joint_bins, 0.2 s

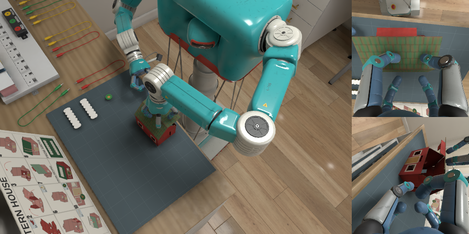R joints 11 32 -39 130 50 -49 45, 327 -24 74, 30 86 -42, 89 -9 44, 6, tips 0 0 123, 19 0 91, 0 19 91, -19 0 91. L joints 82 42 -72 111 89 -89 37, 391 106 138, 0 0 -100, -67 74 0, 50, tips 0 32 123, 32 0 123, 0 -32 123, -32 0 123. Torso joints 467. Base. Camera 707 453 1017, -35 -31 -88, -71 70 4

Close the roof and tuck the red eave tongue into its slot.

128 128 128 128 128 128 128 13 128 128 128 128 128 128 128 128 128 128 128 128 125 127 126 130 124 130 130 102 128 128 128 128 128 128 128 128 128 128 128 128 128 128 128 128
